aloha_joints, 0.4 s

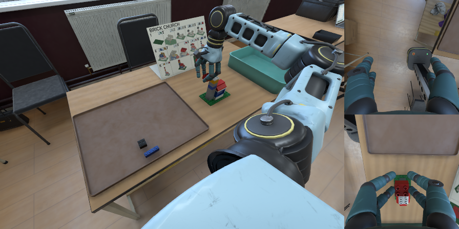R joints 59 95 -51 92 98 -96 9, 388 -529 189, 3 8 -100, 98 -18 2, 22, tips 19 -19 131, 19 19 132, -19 21 131, -19 -21 131. L joints 142 71 -116 108 -67 108 -54, 397 338 315, 0 0 -100, 0 -100 0, 112, tips 19 66 131, 19 -66 131, -19 -66 131, -19 66 131. Torso joints 662. Head -44 50. Camera 108 -54 558, 46 -45 -77, -70 -72 0
[2.481, 1.241, -2.023, 1.878, -1.175, 1.883, -0.936, 1.00, 0.019, 0.066, 0.131, 0.019, -0.066, 0.131, -0.019, -0.066, 0.131, -0.019, 0.066, 0.131, 1.031, 1.654, -0.891, 1.608, 1.704, -1.677, 0.164, 0.20, 0.019, -0.019, 0.131, 0.019, 0.019, 0.132, -0.019, 0.021, 0.131, -0.019, -0.021, 0.131, 0.662, -0.769, 0.873]

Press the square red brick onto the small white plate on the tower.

[2.481, 1.241, -2.023, 1.878, -1.176, 1.883, -0.936, 1.00, 0.019, 0.066, 0.131, 0.019, -0.066, 0.131, -0.019, -0.066, 0.131, -0.019, 0.066, 0.131, 1.015, 1.618, -0.877, 1.380, 1.647, -1.695, -0.050, 0.20, 0.019, -0.019, 0.131, 0.019, 0.019, 0.132, -0.019, 0.002, 0.125, -0.019, -0.002, 0.124, 0.662, -0.768, 0.873]
